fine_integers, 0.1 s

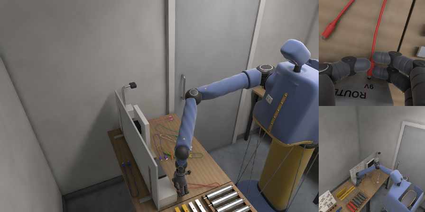R 849 126 37, 3 1 -100, -25 97 0, 2, tips 0 -14 158, 15 10 159, -15 11 160. Base. Camera 1190 1034 1389, -20 -80 -56, -97 26 -3
84909,12581,3653,-3879,30854,113,158,0,-1351,15790,1517,1000,15909,-1517,1114,16002,0,0,0

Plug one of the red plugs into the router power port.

85416,12587,3583,-3876,30839,104,0,0,195,14792,1517,-202,15228,-1517,-359,15184,-1,-1,3
